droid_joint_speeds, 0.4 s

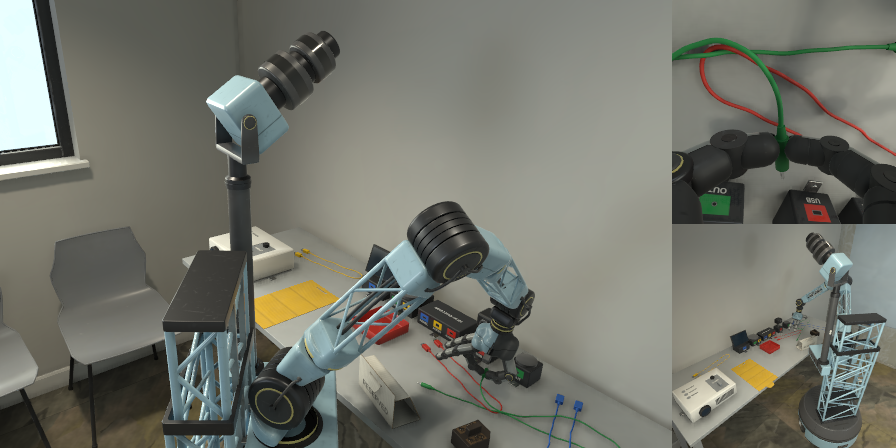R joints 22 35 53 114 -23 46 -103, 588 237 861, -9 16 -98, -81 56 16, 3, tips 0 -16 156, 30 124 157, 0 11 159, -30 123 159. Torso joints 371. Base. Camera 126 -955 1794, 3 93 -38, 100 -2 2

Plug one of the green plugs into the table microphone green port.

[-0.06, 0.03, -0.19, -0.14, 0.21, 0.04, 0.49, 1.00, 0.000, 0.000, 0.000, 0.000, 0.000, 0.000, 0.000, 0.000, 0.000, 0.000, 0.000, 0.000, 0.000, 0.000, 0.000, 0.000]
